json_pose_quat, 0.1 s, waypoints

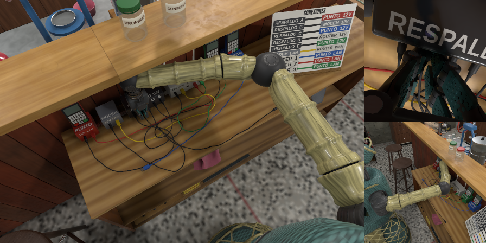R 856 34 48, -1 0 -100, -11 -99 0, 11. Base. Camera 293 189 958, 40 -26 -88, -59 -81 -3
{"arm": {"position": [0.856, 0.034, 0.048], "rotation": [0.001, 0.999, -0.053, -0.003], "gripper": 0.011}, "base": [0.000, 0.000, 0.000]}

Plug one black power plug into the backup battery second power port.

{"arm": {"position": [0.856, 0.035, 0.047], "gripper": 0.021}}
